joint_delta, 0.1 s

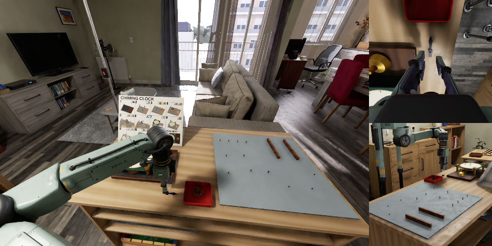R joints -67 95 84 131 -97 -91 40, 586 10 75, 0 0 -100, -97 24 0, 26. Torso joints 587. Base. Camera 244 -14 606, 82 -13 -56, -16 -99 0

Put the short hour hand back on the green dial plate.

R501486527505527514497500 T501 B500500500
